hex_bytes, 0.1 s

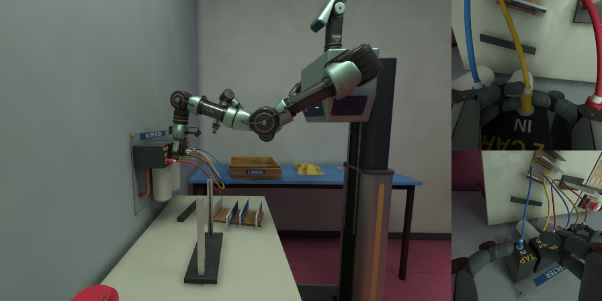R -61 44 1195, -29 81 -50, 18 -47 -86, 31, tips 0 -25 129, 12 23 131, -12 24 131. L -193 148 869, -13 99 11, -5 11 -99, 8, tips 0 13 128, 12 -10 130, -12 -13 130. Base. Camera 408, 0 13 99, 100 1 0

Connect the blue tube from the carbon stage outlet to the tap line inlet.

8068047FB800800800C078008008008008008008008008007CC7FF80C800800800FFF8008008008008008008008008007FA800801
